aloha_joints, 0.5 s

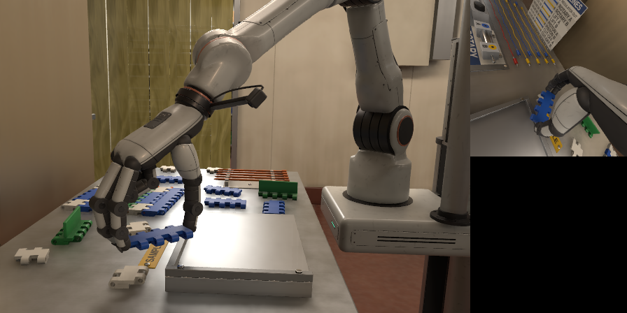R joints -43 17 104 -13 25 4, 525 455 77, 0 0 -100, 78 62 0, 94, tips 21 8 177, 34 124 178, 9 124 178, -14 60 80, -31 59 72. Torso joints 452. Base. Camera 379 1085 315, 4 -98 -19, -100 -5 2
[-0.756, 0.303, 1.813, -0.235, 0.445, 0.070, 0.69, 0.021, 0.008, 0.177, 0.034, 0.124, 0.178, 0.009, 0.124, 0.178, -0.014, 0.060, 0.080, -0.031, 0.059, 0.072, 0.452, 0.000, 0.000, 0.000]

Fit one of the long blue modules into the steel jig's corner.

[-0.937, 0.225, 1.912, -0.854, 0.654, 0.938, 0.58, 0.022, 0.025, 0.176, 0.033, 0.115, 0.178, 0.009, 0.116, 0.177, -0.014, 0.062, 0.079, -0.030, 0.059, 0.072, 0.452, 0.000, 0.000, 0.000]
